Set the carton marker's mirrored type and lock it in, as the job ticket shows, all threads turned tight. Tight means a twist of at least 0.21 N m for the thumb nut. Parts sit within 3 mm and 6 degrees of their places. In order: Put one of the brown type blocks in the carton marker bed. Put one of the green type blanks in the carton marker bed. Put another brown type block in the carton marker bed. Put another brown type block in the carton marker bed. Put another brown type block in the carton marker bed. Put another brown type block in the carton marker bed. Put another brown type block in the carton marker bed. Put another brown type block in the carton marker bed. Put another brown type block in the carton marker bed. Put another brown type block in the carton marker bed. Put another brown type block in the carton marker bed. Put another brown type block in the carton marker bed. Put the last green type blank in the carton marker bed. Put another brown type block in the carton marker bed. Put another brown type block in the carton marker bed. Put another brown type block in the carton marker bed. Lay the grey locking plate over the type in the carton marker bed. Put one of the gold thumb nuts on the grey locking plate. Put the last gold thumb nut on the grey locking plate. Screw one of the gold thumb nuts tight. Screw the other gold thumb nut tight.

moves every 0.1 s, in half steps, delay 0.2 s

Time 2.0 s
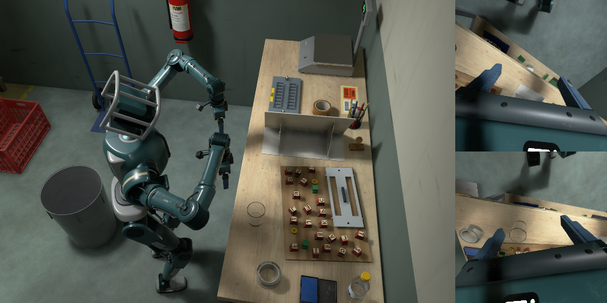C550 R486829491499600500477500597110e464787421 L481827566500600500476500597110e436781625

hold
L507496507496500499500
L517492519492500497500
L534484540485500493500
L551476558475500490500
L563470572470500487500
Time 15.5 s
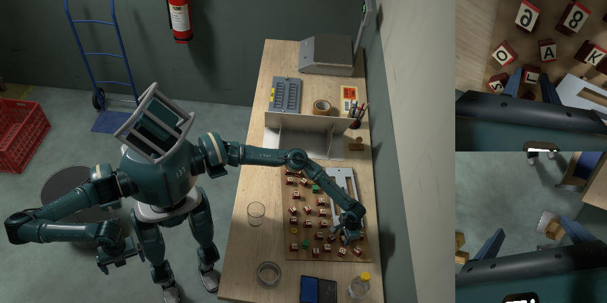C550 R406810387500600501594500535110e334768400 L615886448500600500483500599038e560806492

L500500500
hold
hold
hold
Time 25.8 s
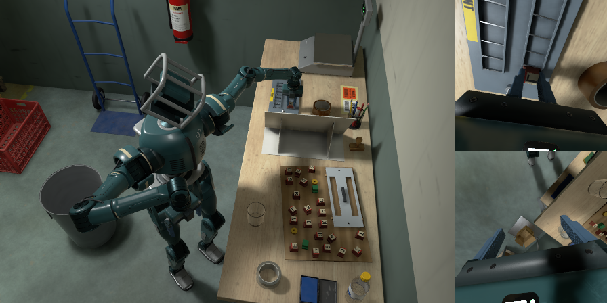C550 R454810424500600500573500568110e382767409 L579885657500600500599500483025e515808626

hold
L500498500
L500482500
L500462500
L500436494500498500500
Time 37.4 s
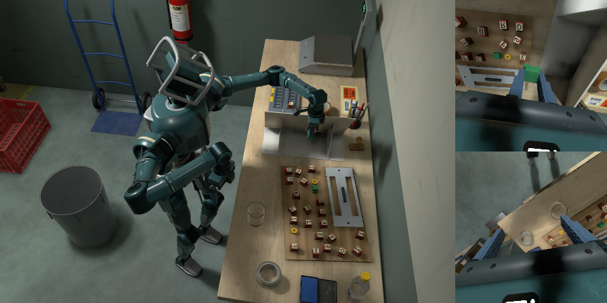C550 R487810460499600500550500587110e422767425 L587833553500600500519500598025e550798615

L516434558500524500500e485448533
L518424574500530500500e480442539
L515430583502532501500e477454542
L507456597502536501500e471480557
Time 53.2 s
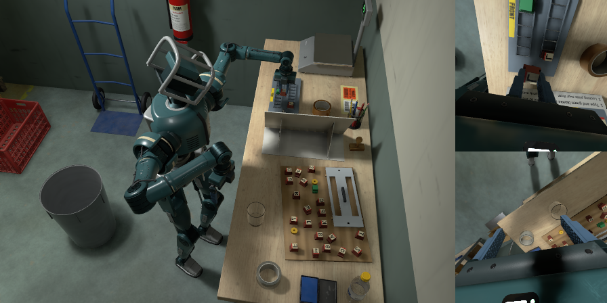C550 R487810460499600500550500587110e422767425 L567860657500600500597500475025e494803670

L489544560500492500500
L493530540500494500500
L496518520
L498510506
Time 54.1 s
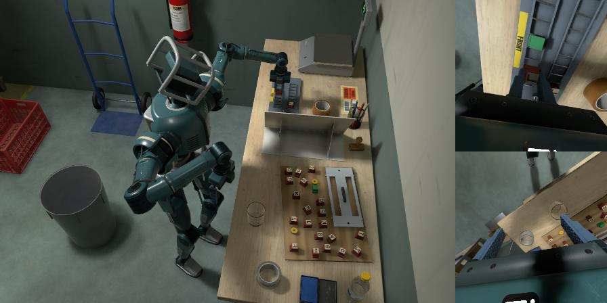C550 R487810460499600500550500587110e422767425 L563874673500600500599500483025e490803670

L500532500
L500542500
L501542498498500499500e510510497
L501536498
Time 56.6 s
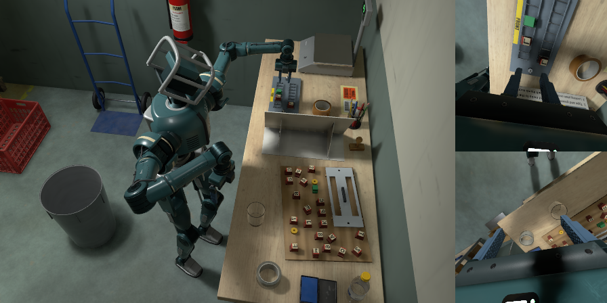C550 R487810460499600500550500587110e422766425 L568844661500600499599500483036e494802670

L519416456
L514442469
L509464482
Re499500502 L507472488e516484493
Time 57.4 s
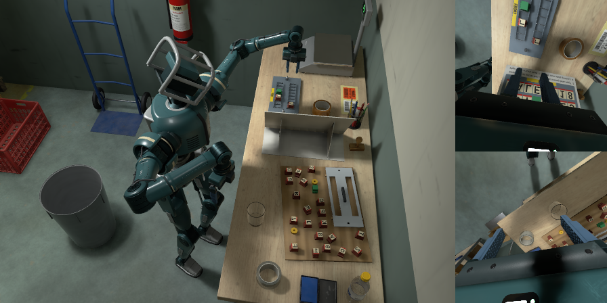C550 R487810460499600500550500587110e422766425 L574819648500600499599500484036e508796664

L506472485e510470491
L506478490e509476493
L504490495e503488497
Le503496499
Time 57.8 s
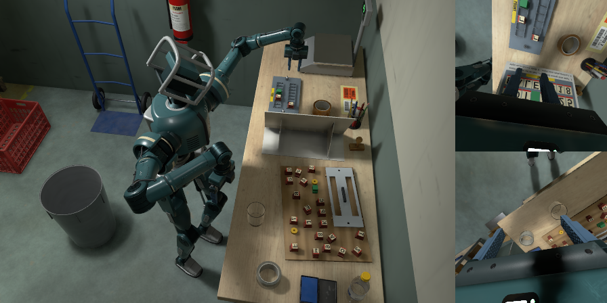C550 R487810460499600500550500587110e422766425 L576813645500600499599500484036e510791663

hold
hold
B501498495
B504493483
B508487468
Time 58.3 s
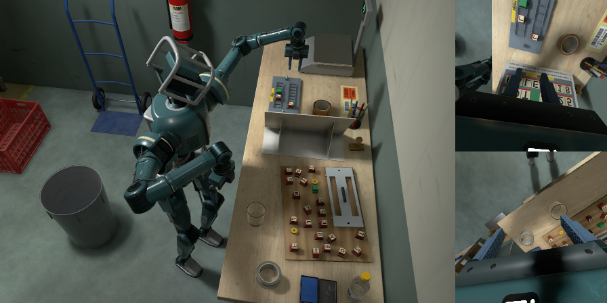C550 R487810460499600500550500587110e422766425 L576812645500600499599500484036e511790663

B511481453
B513476441
B514472432
B515470427
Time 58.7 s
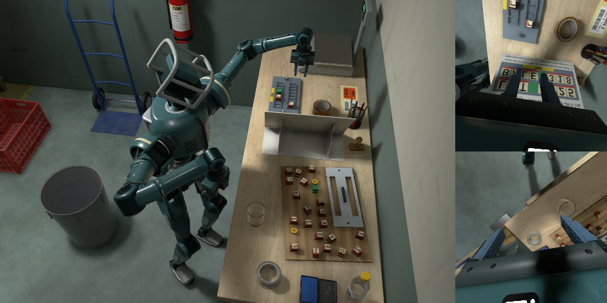C550 R480810451499600500557500582110e412766421 L583812628500600499597500476036e520790651

B516470426
B516470426
B515473432
B513476440
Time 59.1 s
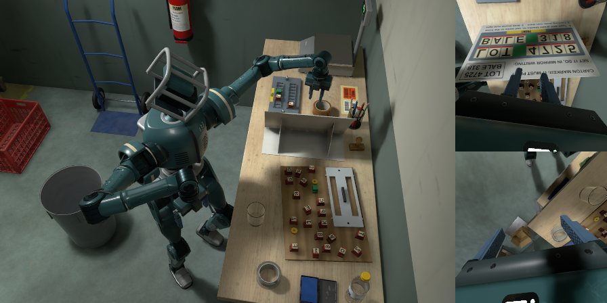C550 R457810431500600500573500569110e385766415 L595812582500600499590500456036e537790618

B510481452
L500500502 B507486467
B504493481
hold
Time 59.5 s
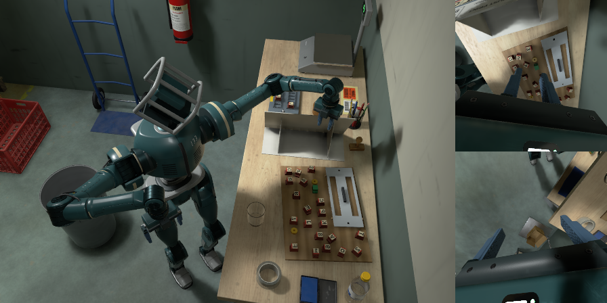C550 R434810417500600501584500555110e361766415 L597812541500600500581500441036e547790587

hold
hold
hold
hold
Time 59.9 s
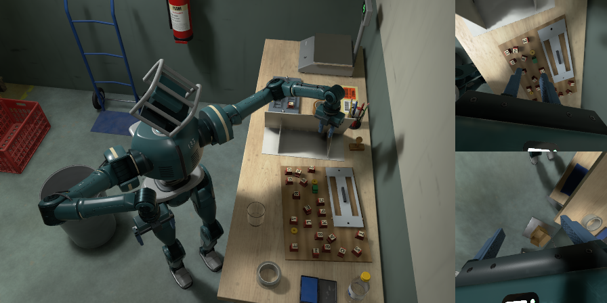C550 R430810415500600501586500552110e356766415 L597812534500600500579500438036e548790581

hold
hold
L498516502500496500503
L496534502500492500500e480470521
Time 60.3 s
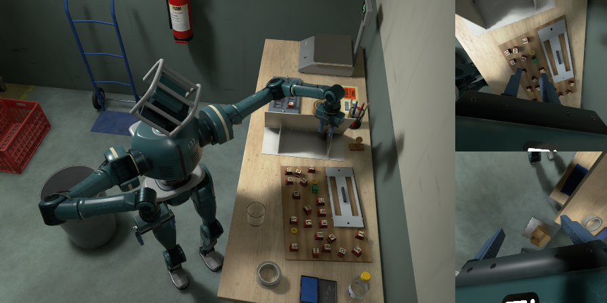C550 R430810415500600501586500552110e356766415 L597812534500600499579500438036e548790581

L495558505500486500500e470464530
L493580507500482500500
L493596507500478500500
L493602507500476500500
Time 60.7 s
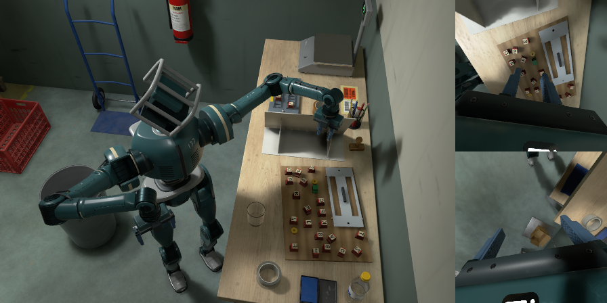C550 R430810415500600501586500552110e356766415 L596819535500600500582500443039e544785585

L491604509500476500500
L491602509500476500500
L494602513500476500500
L496604515500474500500
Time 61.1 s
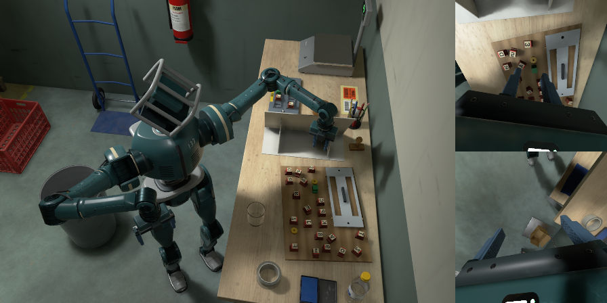C550 R430810415500600501586500552110e356766415 L595840536500600500590500457039e541782589

L497596521500476500500
L499586524500478500500
L501564524500484500500
L500544518500488500500
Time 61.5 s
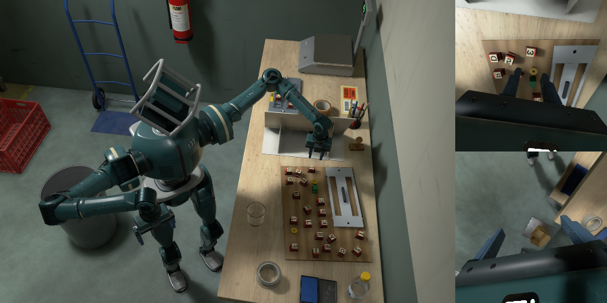C550 R430810415500600501586500552110e356766415 L593861540500600500597500474039e541783588

L501524510
L501512504
hold
hold
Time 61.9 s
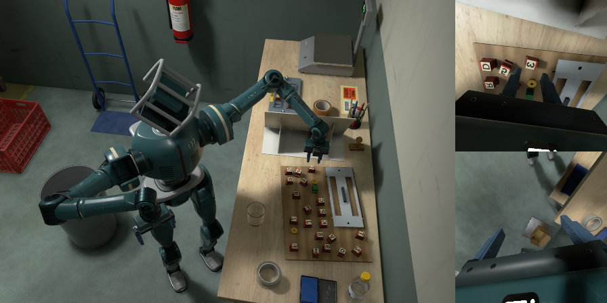C550 R430810415500600501586500552110e356766415 L594871544500600500599500484039e542784587

hold
L500516500
L500536500
L500554500
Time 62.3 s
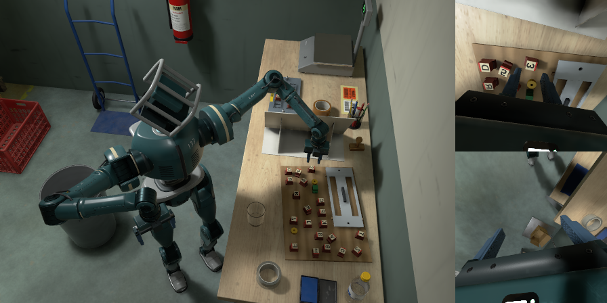C550 R430810415500600501586500552110e356766415 L594872544500600500599500483039e542784587

L502558500500502500500
L500550500
L500534500
L500516500
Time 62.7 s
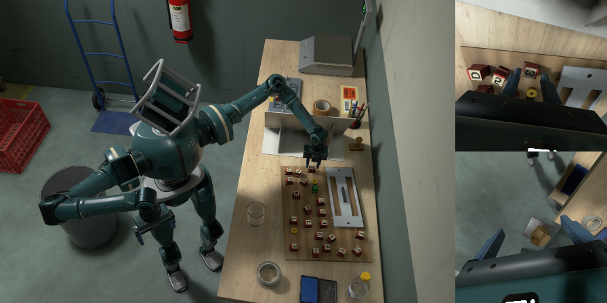C550 R430810415500600501586500552110e356766415 L594883544500600500598500483039e545788585

hold
L500500500
L500500500500500500461
hold
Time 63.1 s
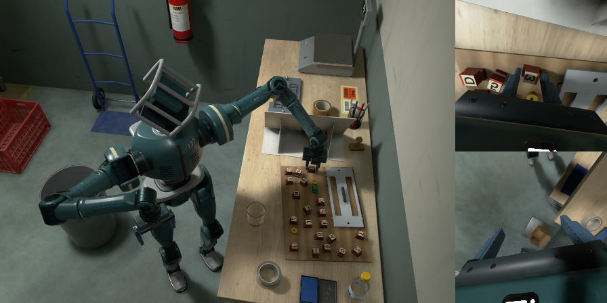C550 R430810415500600501586500552110e356766415 L594886544500600500598500482039e546790584

hold
hold
hold
hold
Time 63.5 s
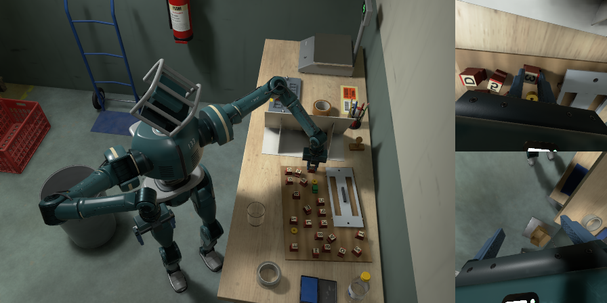C550 R430810415500600501586500552110e356766415 L594886544500600500598500482025e546790584

L500484500
L500464500
L500436498500498500500
L496418497500496500500
L490406485500488500500
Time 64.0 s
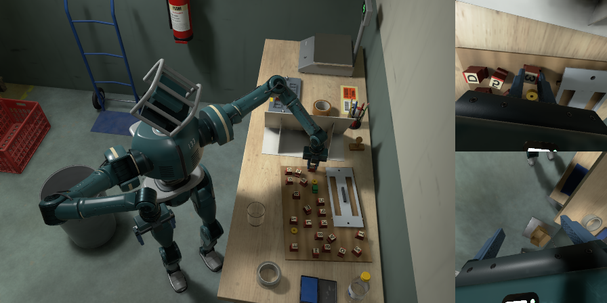C550 R430810415500600501586500552110e356766415 L594883544500600500598500482025e545788585

L482404472500480500500
L477404461500472500500
L472408455500466502500
L470408455500462502500
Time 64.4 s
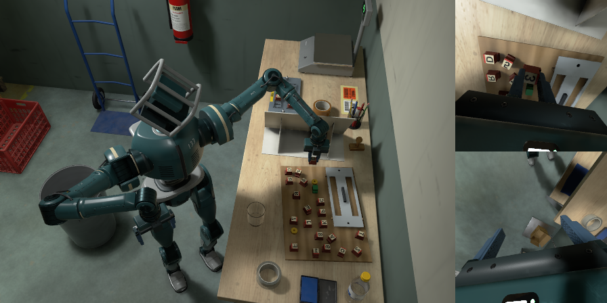C550 R430810415500600501586500552110e356766415 L592867541500600500599500488025e541782588

L470406457500462500500
L473406461500464500500e502504500
L475406461500464500500
L479406460498462502500
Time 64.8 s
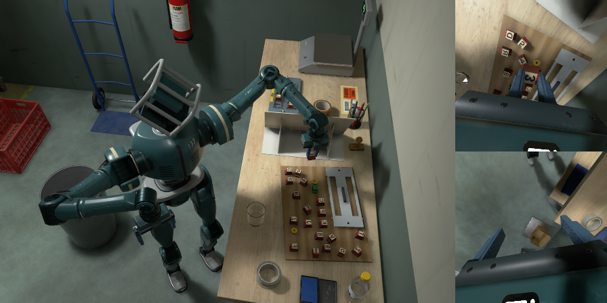C550 R430810415500600501586500552110e356766415 L586845531500600500599499516025e539779589

L481408460500464502500
L483412462500466502500e523496471
L486420466500468500500e510462470
L489436473500474500500e497444476
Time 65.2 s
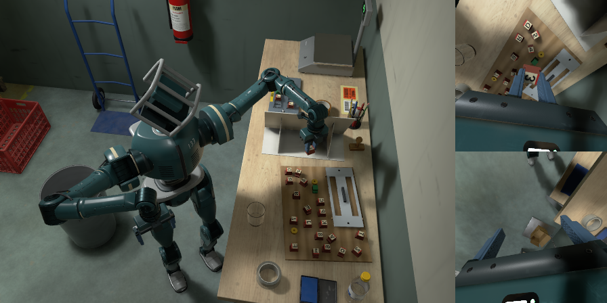C550 R430810415500600501586500552110e356766415 L581827524500600500592500539025e543782586

L491456479498484500500e490446483
L497478488498492500500
L499492496
hold
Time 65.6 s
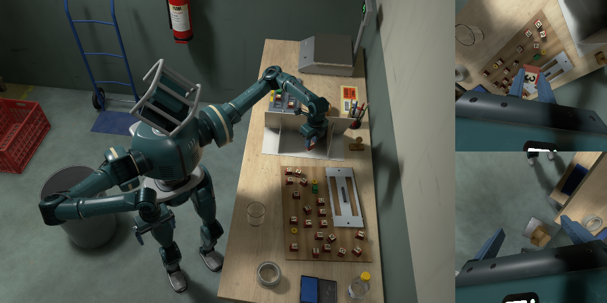C550 R430810415500600501586500552110e356766415 L578812518500600501582500557025e543773581

hold
B499501501
B496504508
B490511521
B483519537
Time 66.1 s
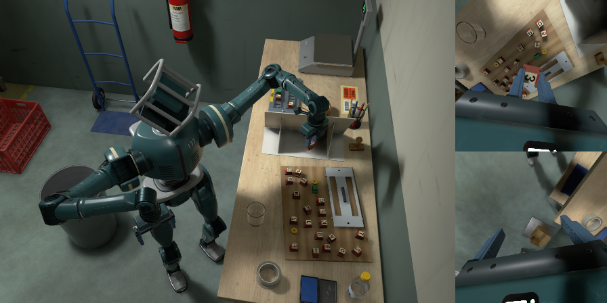C550 R430810415500600501586500552110e356766415 L578810517500600500581500559025e543771581

B477526549
B473530557
B472531559
B472530558
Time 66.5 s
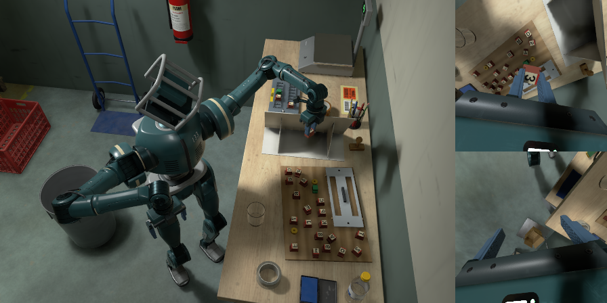C550 R440810422500600501581500558110e369766418 L580810534500600500577500564025e539771600

B476526550
B481521541
B488513526
hold
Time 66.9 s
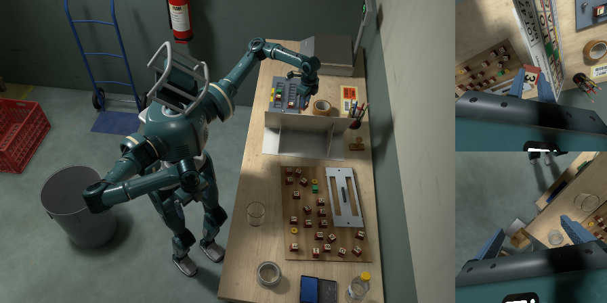C550 R462810445499600500569500572110e391766426 L579810581500600500563501577025e528771634

hold
hold
hold
hold
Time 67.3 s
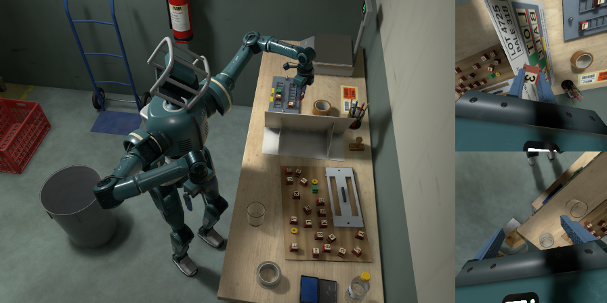C550 R467810451499600500566500575110e396766429 L577810593500600499560501580025e524771642

hold
hold
L500500500
L498506510500494500500
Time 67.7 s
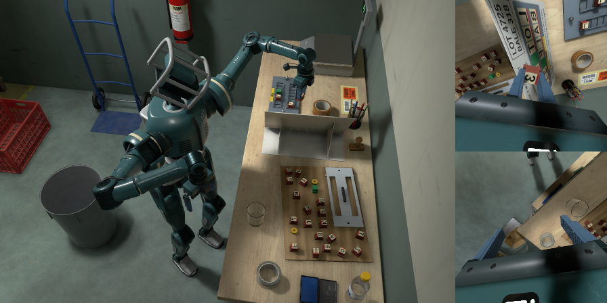C550 R466810450499600500566500575110e396766428 L578810592500600500560500580025e524771642

L498514522500488500500
L495524538500478500500
L495532552500470500500
L493538562500464500500
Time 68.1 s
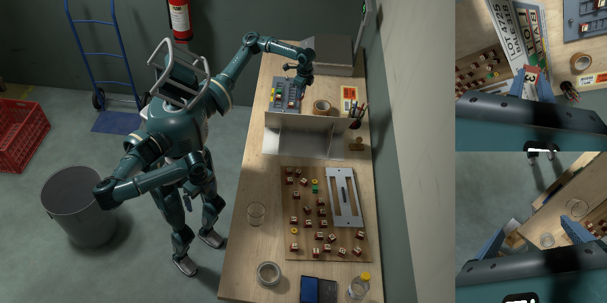C550 R466810450499600500566500575110e396766428 L577811594500600500556500583025e523772643

L492540566502462500500
L492540568502462500500
L494540568502462500500
L494542568500460500500
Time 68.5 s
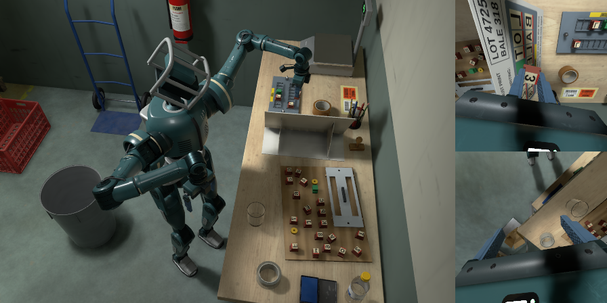C550 R466810450499600500566500575110e396766428 L576819606500600500535500594025e515771648

L492542566500460500500
L492540566500462500500
L492540566502462500500
L494540566502462500500
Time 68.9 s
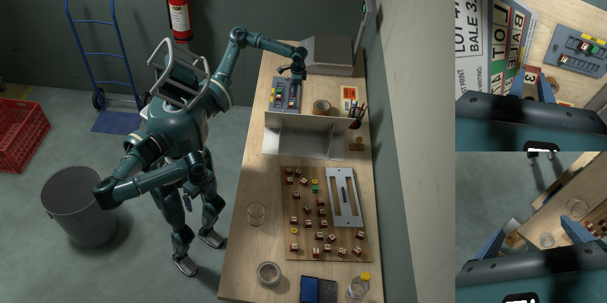C550 R466810450499600500566500575110e396766428 L574828620500600500507500600025e506769651

L494540566500462500500
L494542568500462500500
L492540566500462500500
L492540566502462500500
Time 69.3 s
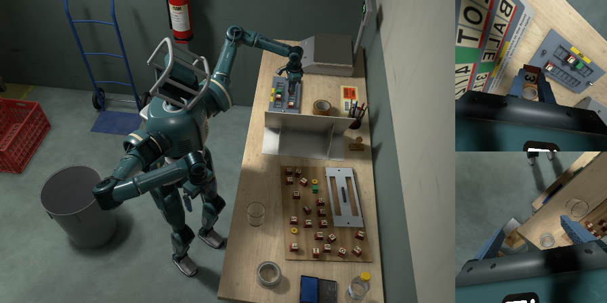C550 R466810450499600501566500575110e396766428 L573837634500600500479500598025e502768652

L492540566502462500500
L494542566500462500500
L494542566500462498500
L494542566500462500500
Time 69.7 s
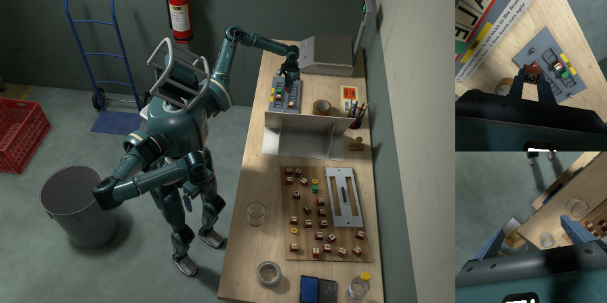C550 R466810450499600500566500575110e396766428 L571845648499600500453500588025e500769653

L492540566502462500500
L492540568502460500500
L492540566500462500500
L494540566500462500500
